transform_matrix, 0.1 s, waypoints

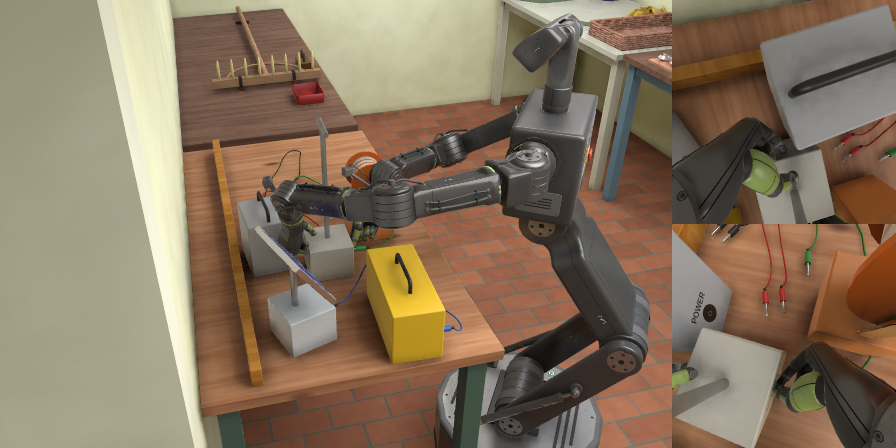R 482 196 877, 6 73 -68, 42 -64 -64, 0, tips 16 42 123, 17 52 124, 7 44 68, -10 41 61, -22 40 55. L 579 277 922, -25 -76 -59, -47 -44 76, 18, tips 16 -25 125, 15 -71 126, 6 -44 74, -10 -40 66, -21 -39 60. Base. Camera -119 1584 1891, 36 -77 -53, -91 -40 -3
right matrix: 0.904 0.423 0.060 0.482 0.250 -0.637 0.729 0.196 0.346 -0.645 -0.682 0.877; gripper: 0.000; thumb: 0.016 0.042 0.123; index: 0.017 0.052 0.124; middle: 0.007 0.044 0.068; ring: -0.010 0.041 0.061; little: -0.022 0.040 0.055
left matrix: 0.846 -0.470 -0.249 0.579 -0.470 -0.441 -0.765 0.277 0.250 0.764 -0.594 0.922; gripper: 0.018; thumb: 0.016 -0.025 0.125; index: 0.015 -0.071 0.126; middle: 0.006 -0.044 0.074; ring: -0.010 -0.040 0.066; little: -0.021 -0.039 0.060
base: 0.000 0.000 0.000

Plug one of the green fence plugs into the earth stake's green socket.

right matrix: 0.901 0.430 0.054 0.482 0.257 -0.632 0.731 0.197 0.348 -0.645 -0.680 0.877; thumb: 0.016 0.042 0.122; index: 0.017 0.051 0.123; middle: 0.007 0.044 0.069; ring: -0.010 0.041 0.062; little: -0.021 0.040 0.055
left matrix: 0.848 -0.465 -0.256 0.582 -0.471 -0.437 -0.766 0.279 0.244 0.770 -0.589 0.922; gripper: 0.016; thumb: 0.015 -0.025 0.124; index: 0.014 -0.066 0.125; middle: 0.006 -0.043 0.074; ring: -0.010 -0.040 0.067; little: -0.021 -0.039 0.058
base: 0.000 0.001 -0.001
